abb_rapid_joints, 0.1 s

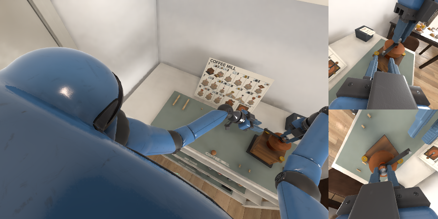R joints 2 46 59 1 -105 -154, 680 -229 226, -1 2 -100, 46 89 1, 24. L joints -17 23 70 55 -49 -59, 661 -104 210, 47 -79 -39, -84 -54 6, 32. Torso joints 730. Base. Camera 81 47 882, 40 37 -84, 67 -74 0
T_ROB_R: MoveAbsJ [1.7,45.7,58.6,1.1,-104.6,-153.7], vmax, fine, tool0;
T_ROB_R: g_MoveTo 24.1;
T_ROB_L: MoveAbsJ [-16.7,23.4,69.8,55.5,-48.8,-59.2], vmax, fine, tool0;
T_ROB_L: g_MoveTo 31.9;
Set_torso [729.5];
Set_base [0.0,0.0,0.0];

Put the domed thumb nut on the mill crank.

T_ROB_R: MoveAbsJ [1.7,45.7,58.0,1.2,-104.2,-153.7], vmax, fine, tool0;
T_ROB_R: g_MoveTo 18.7;
T_ROB_L: MoveAbsJ [-16.7,23.8,69.0,55.7,-48.7,-59.6], vmax, fine, tool0;
Set_base [0.1,-0.1,0.0];
